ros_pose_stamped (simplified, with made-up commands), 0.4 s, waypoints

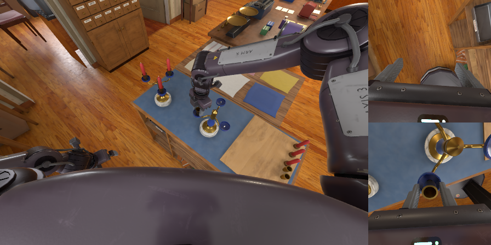R 510 -35 976, 0 -1 -100, -79 -61 1, 41. L 233 394 922, 25 18 -95, 58 -82 0, 110. Base. Camera 120 8 1543, 48 4 -88, 8 -100 0
right_pose: {position: {x: 0.5104, y: -0.0351, z: 0.9759}, orientation: {x: 0.896, y: -0.443, z: 0.000, w: 0.005}}
right_gripper: {position: 0.0405}
left_pose: {position: {x: 0.2328, y: 0.3937, z: 0.9219}, orientation: {x: -0.942, y: -0.297, z: -0.148, w: 0.049}}
left_gripper: {position: 0.1100}
base: {forward: 0.0000, left: 0.0000, turn_left: 0.000}

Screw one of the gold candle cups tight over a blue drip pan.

right_pose: {position: {x: 0.5104, y: -0.0362, z: 0.9765}, orientation: {x: 1.000, y: -0.014, z: 0.000, w: 0.002}}
left_pose: {position: {x: 0.2329, y: 0.3937, z: 0.9219}, orientation: {x: -0.942, y: -0.297, z: -0.148, w: 0.050}}
base: {forward: 0.0001, left: 0.0000, turn_left: 0.000}
